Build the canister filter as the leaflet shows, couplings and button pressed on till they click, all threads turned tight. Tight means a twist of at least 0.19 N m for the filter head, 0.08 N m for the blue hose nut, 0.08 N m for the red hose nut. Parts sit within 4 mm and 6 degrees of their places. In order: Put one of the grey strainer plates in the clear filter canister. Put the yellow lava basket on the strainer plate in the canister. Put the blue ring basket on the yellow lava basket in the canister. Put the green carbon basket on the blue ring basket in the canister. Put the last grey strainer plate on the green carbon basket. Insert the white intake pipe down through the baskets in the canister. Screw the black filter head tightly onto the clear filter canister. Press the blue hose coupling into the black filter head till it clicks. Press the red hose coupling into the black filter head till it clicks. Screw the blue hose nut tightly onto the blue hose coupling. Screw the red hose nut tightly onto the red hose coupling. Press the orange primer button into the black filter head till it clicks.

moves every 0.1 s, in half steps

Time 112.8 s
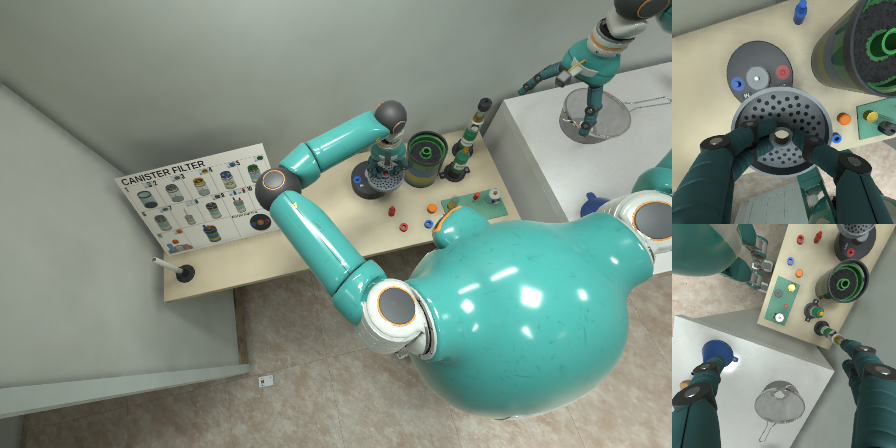C568 R604644365500600500441500581126t500425646i512574647m488574647e672612352 L522705369503600500599497488017t500517645i512484646m488482646e459644324

L581466556500514500500
L577470551502512499500
L571474547502512499500
L554480539502510499500
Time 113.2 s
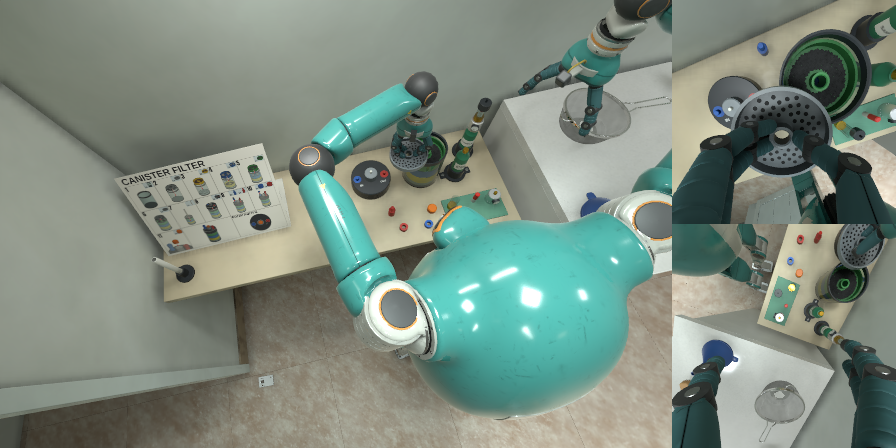C568 R604644365500600500441500581126t500425646i512574647m488574647e672612352 L538698380503600500598497479017t500517645i512484646m488482646e477641334

L536486526502506499500
L518492512
hold
L500500500500500500500
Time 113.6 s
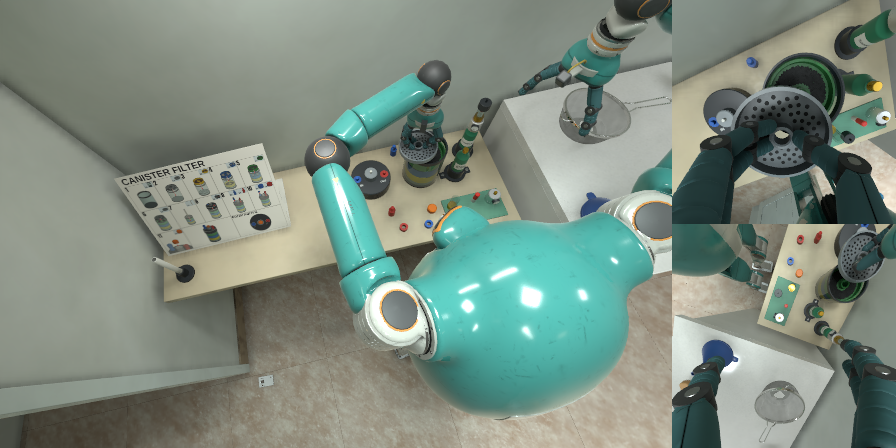C568 R604644365500600500441500581126t500425646i512574647m488574647e672612352 L543696384504600500597496476017t500517645i512484646m488482646e483640337

hold
hold
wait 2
L515504511501500502500
L533510523500500504500
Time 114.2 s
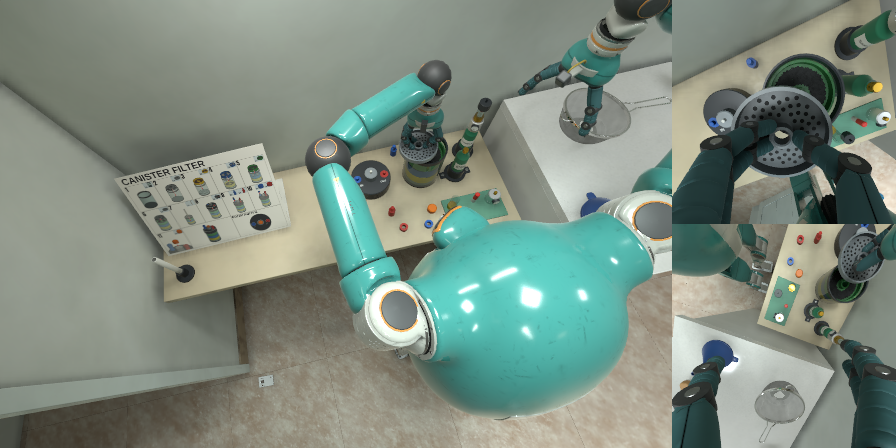C568 R604644365500600500441500581126t500425646i512574647m488574647e672612352 L544697385503600500597497476017t500517645i512484646m488482646e485640337

L542514529
L539514527500500504500
L527518519
L515522511
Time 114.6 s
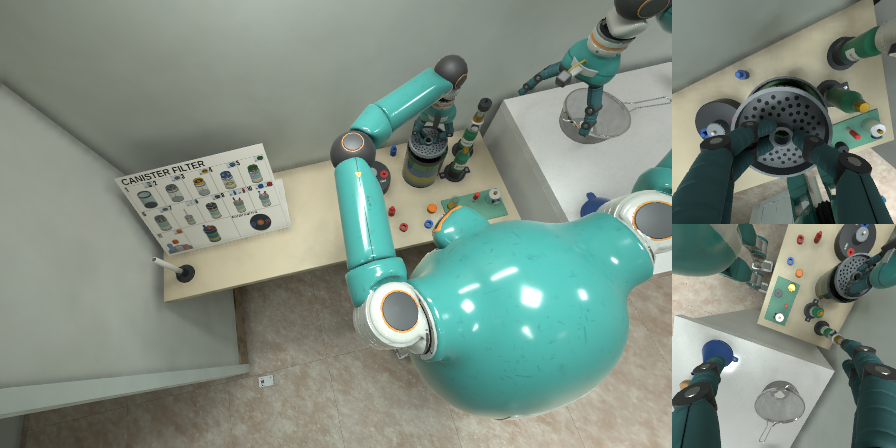C568 R604644365500600500441500581126t500425646i512574647m488574647e672612352 L552700390500600499597500476017t500517645i512484646m488482646e496641340

L507528506
L503528501
L500528500
L500526500
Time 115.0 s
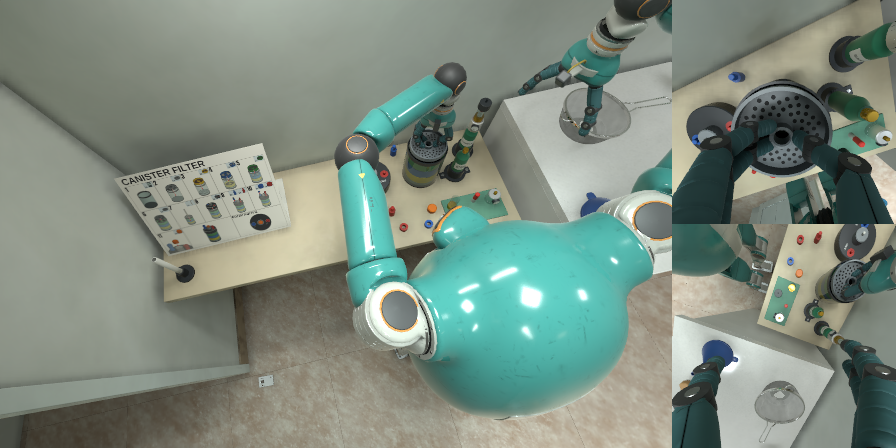C568 R604644365500600500441500581126t500425646i512574647m488574647e672612352 L553706391500600499597500476017t500517645i512484646m488482646e498644340

L500524500
L500520500
Lt500481492i500514495m500518493
L500502500t500483493i500512496m500516494
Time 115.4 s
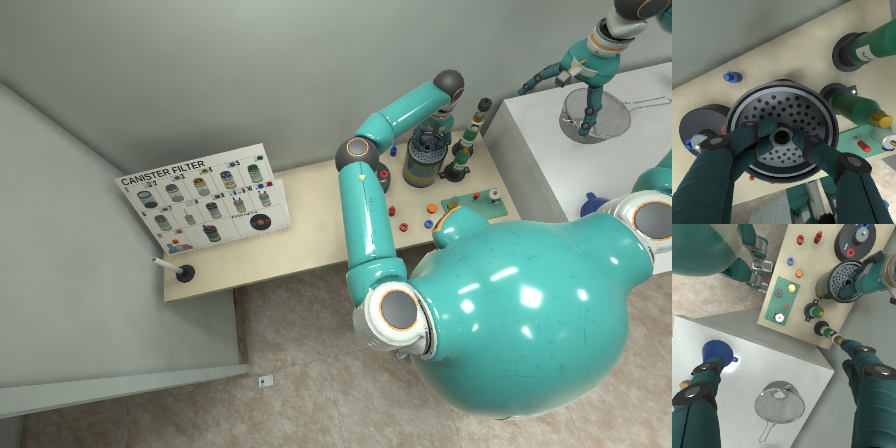C568 R604644365500600500441500581126t500425646i512574647m488574647e672612352 L553710391500600499597500476017t500517645i512484646m488482647e498646340

L500500500t500486494i500511496m500514494
hold
Lt500489496i500508497m500511496
Lt500496499i500503499m500504499
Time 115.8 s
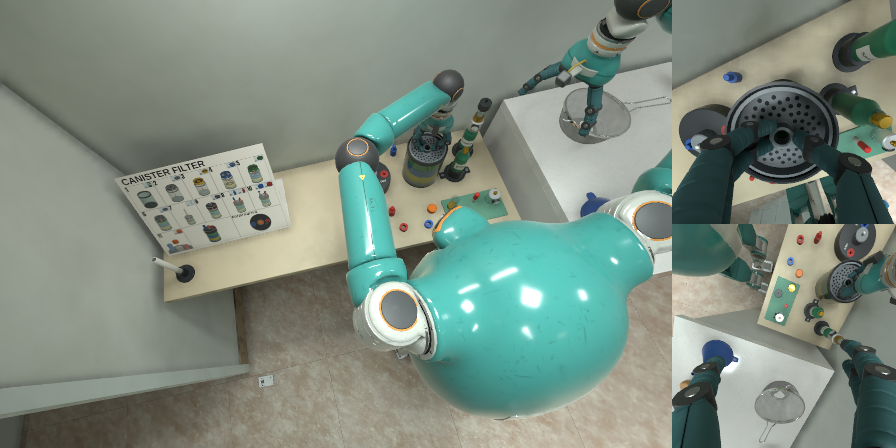C568 R604644365500600500441500581126t500425646i512574647m488574647e672612352 L553710391500600500597500476017t500517645i512484646m488482646e498646340

Lt500501500i500499500m500499500
Lt500502500i500498500m500498500
Lt500503500i500497500m500497500
Lt500503500i500496500m500496500
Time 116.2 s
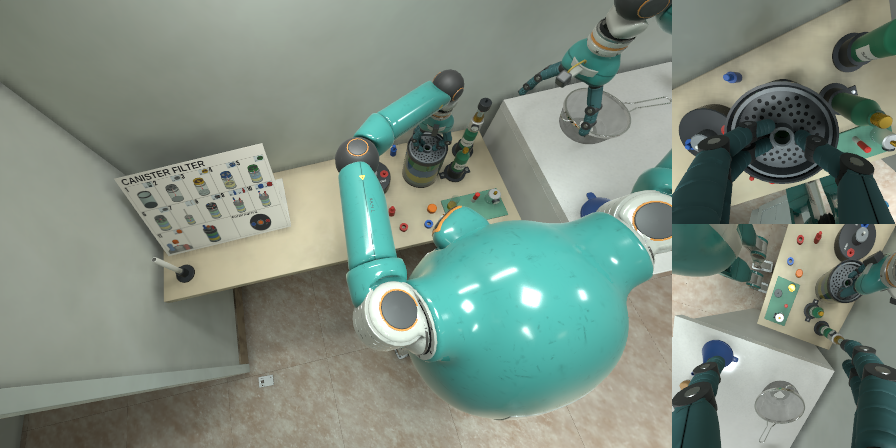C568 R604644365500600500441500581126t500425646i512574647m488574647e672612352 L553710391500600500597500476022t500520645i512482646m488480647e498646340

hold
Lt500502500i500497500m500498500
Lt500502500i500498500
hold
hold
Li500499500
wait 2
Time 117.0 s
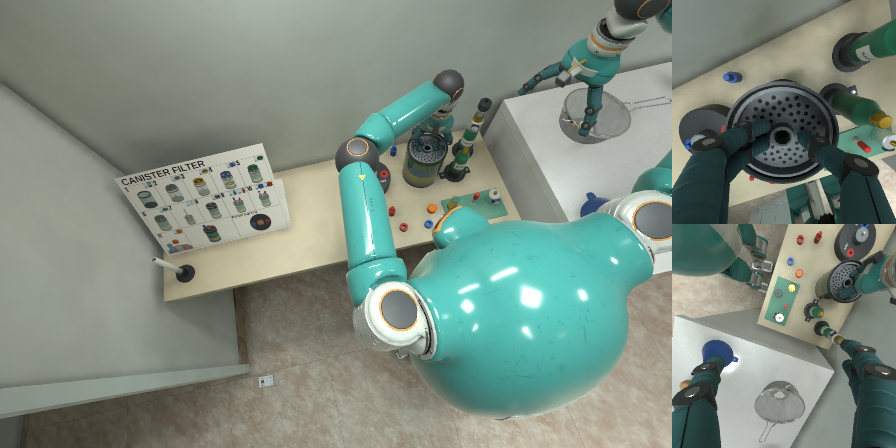C568 R604644365500600500441500581126t500425646i512574647m488574647e672612352 L553710391500600500597500476030t500524645i512477646m488477647e498646340

L500484500
L500464500
L500444500
L500436500
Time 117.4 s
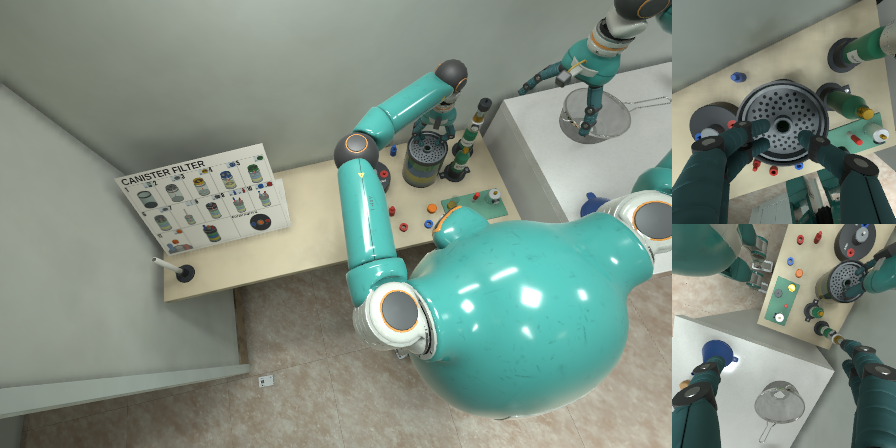C568 R604644365500600500441500581126t500425646i512574647m488574647e672612352 L553701391500600500597500476030t500524645i512477646m488477647e498643340

L500432500
L500436500
L500450500
L500466500
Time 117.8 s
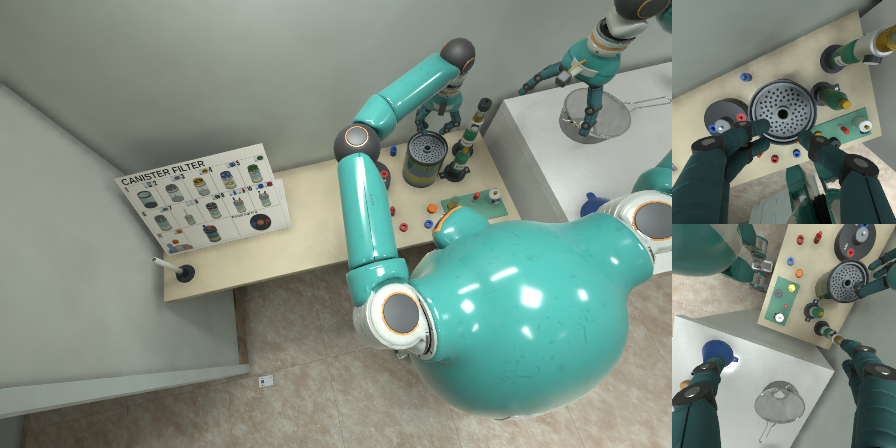C568 R604644365500600500441500581126t500425646i512574647m488574647e672612352 L553689391500600500597500476030t500524645i512477646m488477647e498635340

L500482500
hold
hold
hold
B500502500
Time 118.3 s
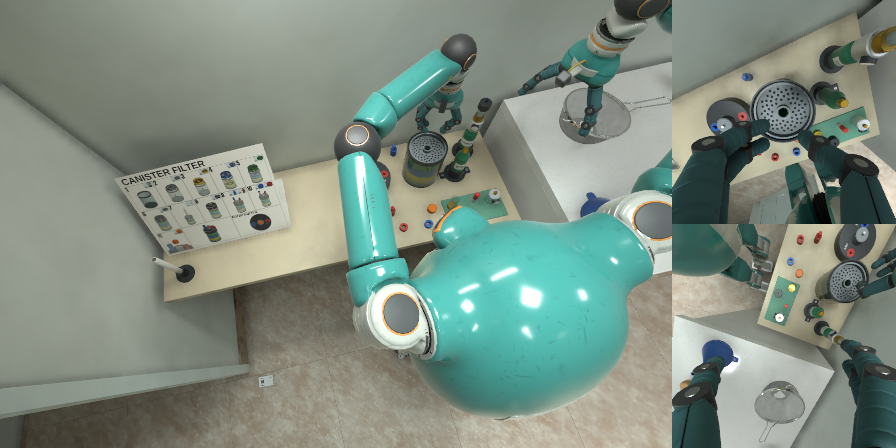C568 R604644365500600500441500581126t500425646i512574647m488574647e672612352 L553688391500600499597500476030t500524645i512477646m488477647e498634340

B502508501
B504517501
B505524502
B506529502
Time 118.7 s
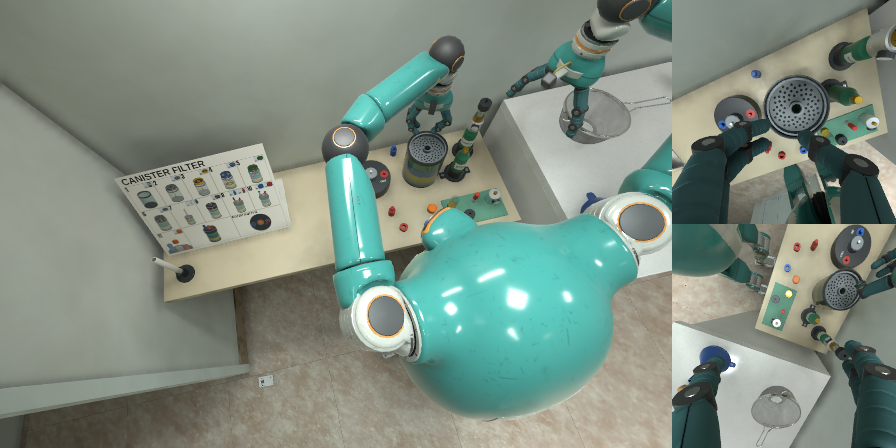C568 R596644365500600500441500581126t500425646i512574647m488574647e666612352 L544688390500600499597500476030t500524645i512477646m488477647e492634339

B507530502
B506527502
B505522502
B503514501
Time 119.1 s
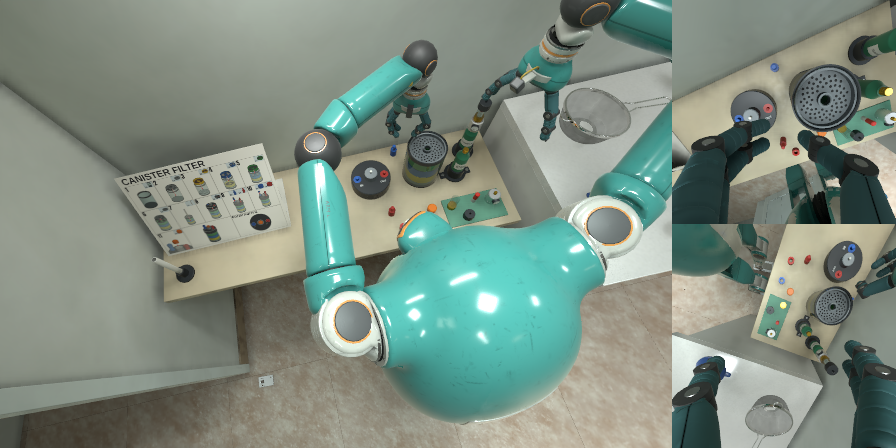C568 R583644363500600500441500580126t500425646i512574647m488574647e653612351 L532688389500600499597500477030t500524645i512477646m488477647e479634337

B501506500
hold
hold
hold
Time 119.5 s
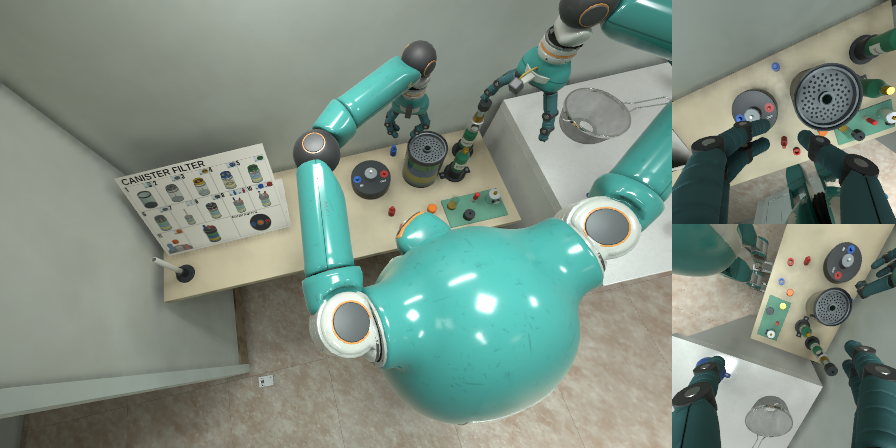C568 R584644363500600500441500580126t500425646i512574647m488574647e651612351 L532688388500600499597500477030t500524645i512477646m488477647e478634337

hold
hold
L500498500
hold
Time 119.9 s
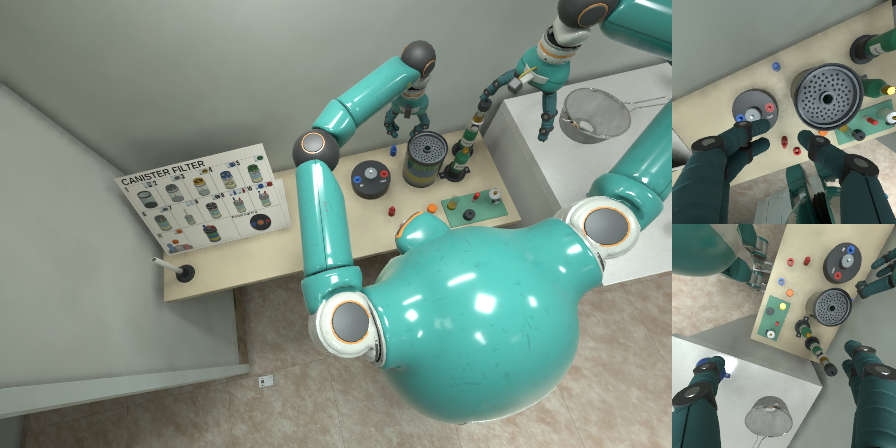C568 R583644363500600500441500580126t500425646i512574647m488574647e652612351 L532688388500600499597500477030t500524645i512477646m488477647e478634337

hold
hold
R505504507503486503500 L478502489500498500500m500501500
R512508514509470507500 L455502479500494500500t500496499i500502499m500503499
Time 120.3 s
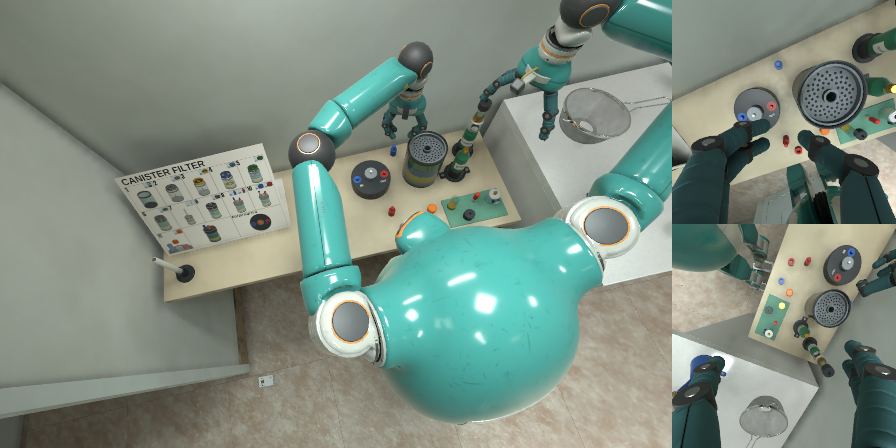C568 R584645364498600501435498576126t500425646i512574647m488574647e652613350 L529688387500600500597500478030t500524645i512477646m488477647e476634336

R517510521513454510500 L432504469500490500500t500498500i500502500m500502500
R519514527518440512500 L418504462498488501500t500496499i500502500m500503499
R522516532522434513500 L407504457498488501500t500501501m500500501
R524518533525432509500 L404504455498488501500
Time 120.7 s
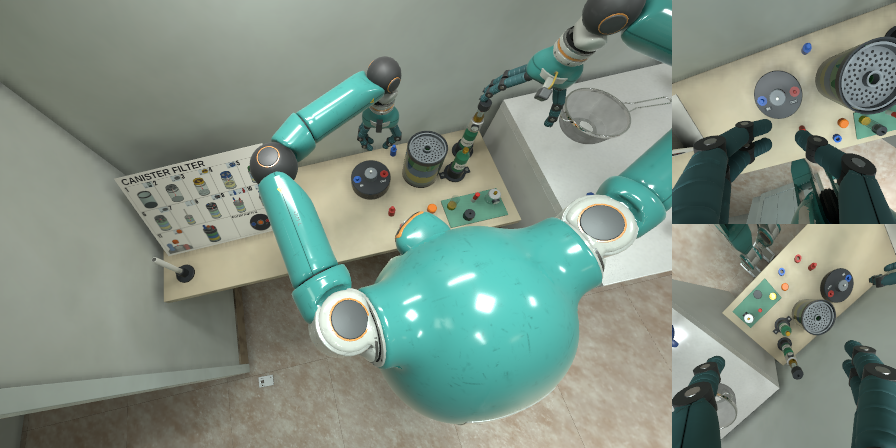C568 R588648371486598512410483540126t500425646i512574647m488574647e661616343 L511689379500600500599500486025t500521645i512479646m488479647e457635331

R526518533528430506500 L402506455498486501500
R526516533532430504500 L402506455498486501500
R526516533534432504500 L402504455499486503500
R526518533535432501500 L402504455499488503500m500501499
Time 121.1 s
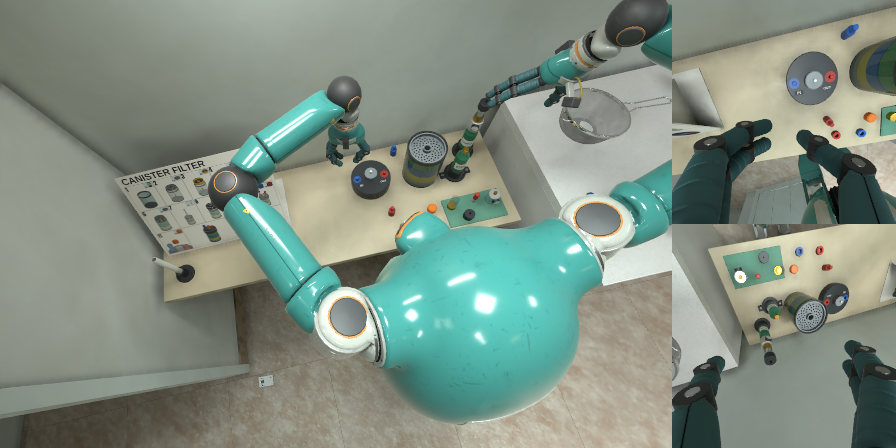C568 R593651378474593524404477485126t500425646i512574647m488574647e669617329 L489689369499600500600501497027t500522646i512479646m488478647e438635319

R526518533539434500500 L402504455498488501500
R524518533540436497500 L402504455498486501500
R523516532539442495500e514498449 L402504455498486501500
R522514528536448494500e511502459 L402506455500486500500
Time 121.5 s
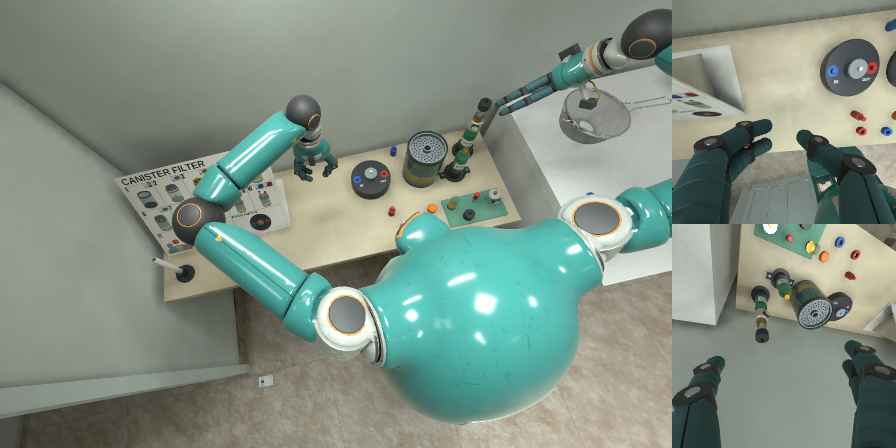C568 R598655385462586535421489439126t500425646i512574647m488574647e674616316 L468690359499600499600501507026t500522646i512479646m488480646e423635303

R517510521530460494500 L403506457500486500500
R510508515522474495500 L405504456498488501500
R505506507512486497500 L405504456498488501500
L402504455499486503500
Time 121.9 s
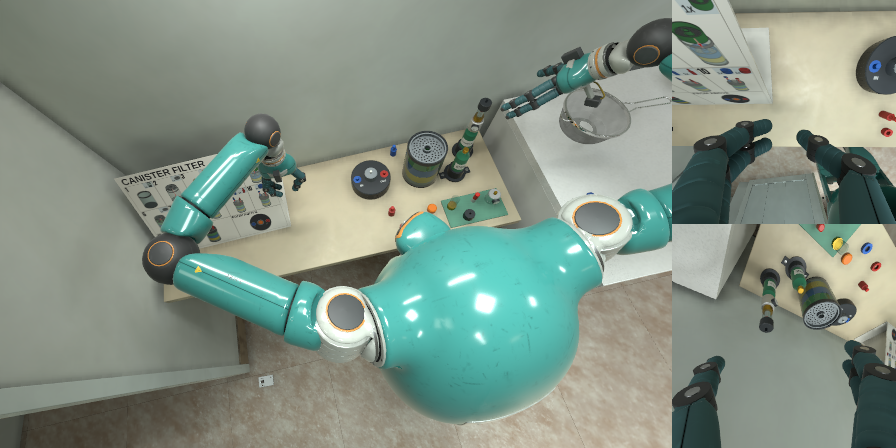C568 R600657388457582539433500426126t500425646i512574647m488574647e675616311 L447691349499600499599501517026t500522646i512479646m488480646e414634285

R500500500 L402504455501486502500
L403504457500486500500
L403504457500486500500e489482429
L403504457499488503500
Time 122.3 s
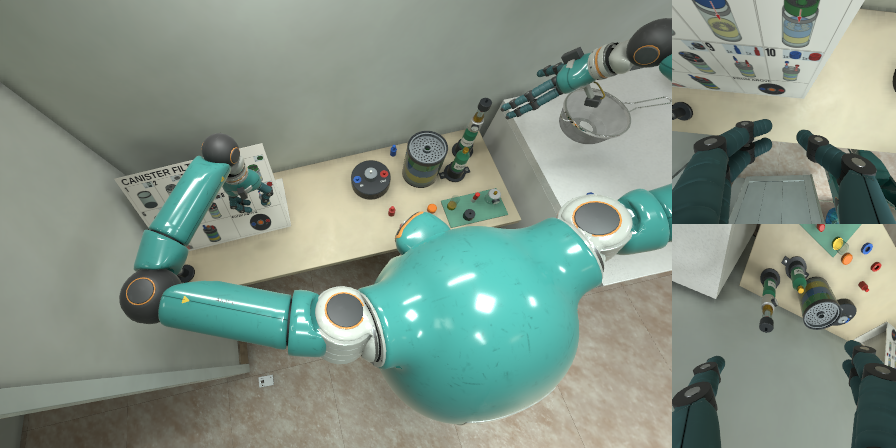C568 R600657388458582539433500426126t500425646i512574647m488574647e675616311 L425692339498600499596502527026t500522646i512479646m488480646e410631269

L402504455501488502500
L402506455500486500500
L403504457500486500500
L403504457499486503500
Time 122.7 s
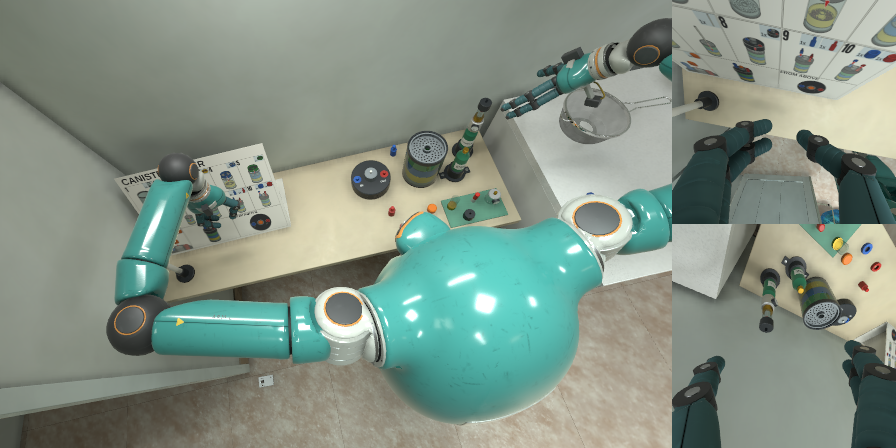C568 R600657388458582539433500426126t500425646i512574647m488574647e675616311 L404693329498600498593502536026t500522646i512479646m488480646e409629257

L402504455499486503500
L403504457501488502500
L403504457501488502500
L403504457501486502500
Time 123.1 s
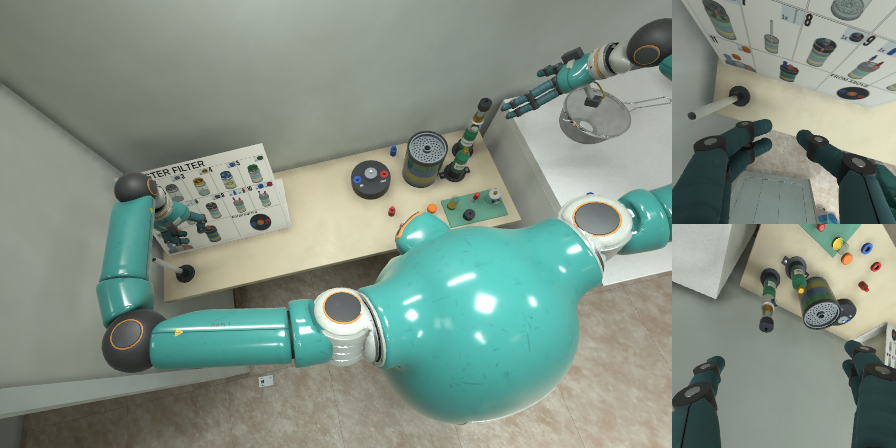C568 R600657388458582539433500426126t500425646i512574647m488574647e675616311 L383694319497600498589503545026t500522646i512479646m488480646e410628251

L403504457501486502500
L403504457501486502500
L408504459501488502500
L417504465499490503500
